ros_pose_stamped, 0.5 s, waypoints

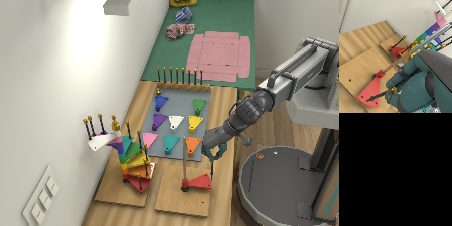R 396 570 1018, -2 -3 -100, 95 31 -3, 4, tips 15 38 122, 24 55 121, 6 58 123, -8 28 64, -17 31 57. Base. Camera 290 1380 1966, 23 -71 -67, -96 -27 -4
pose: {position: {x: 0.3958, y: 0.5695, z: 1.0179}, orientation: {x: 0.588, y: 0.808, z: -0.018, w: 0.003}}
gripper: {position: 0.0037}
thumb: {thumb_x: 0.0153, thumb_y: 0.0379, thumb_z: 0.1222}
index: {index_x: 0.0240, index_y: 0.0552, index_z: 0.1213}
middle: {middle_x: 0.0065, middle_y: 0.0581, middle_z: 0.1229}
ring: {ring_x: -0.0077, ring_y: 0.0284, ring_z: 0.0639}
little: {little_x: -0.0171, little_y: 0.0313, little_z: 0.0566}
base: {forward: 0.0000, left: 0.0000, turn_left: 0.000}

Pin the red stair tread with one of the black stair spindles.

pose: {position: {x: 0.3960, y: 0.5845, z: 1.0070}, orientation: {x: 0.542, y: 0.840, z: -0.009, w: -0.010}}
gripper: {position: 0.0000}
thumb: {thumb_x: 0.0163, thumb_y: 0.0496, thumb_z: 0.1177}
index: {index_x: 0.0229, index_y: 0.0516, index_z: 0.1204}
middle: {middle_x: 0.0057, middle_y: 0.0510, middle_z: 0.1200}
ring: {ring_x: -0.0081, ring_y: 0.0288, ring_z: 0.0632}
little: {little_x: -0.0167, little_y: 0.0313, little_z: 0.0574}
base: {forward: 0.0001, left: -0.0002, turn_left: 0.000}
